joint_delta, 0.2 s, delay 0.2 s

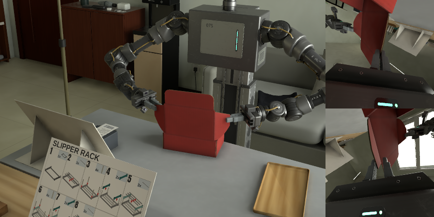R joints 34 53 -59 109 -8 15 59, 522 -140 951, 41 91 -7, -90 41 11, 19. L joints 39 62 -88 123 27 -3 54, 476 175 942, 66 -75 -7, 74 66 -11, 4. Torso joints 740. Base. Camera 2063 701 1684, -82 -43 -39, -47 88 1

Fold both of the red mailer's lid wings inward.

R639474443275338842461537 L576539511338369844616552 B500500500
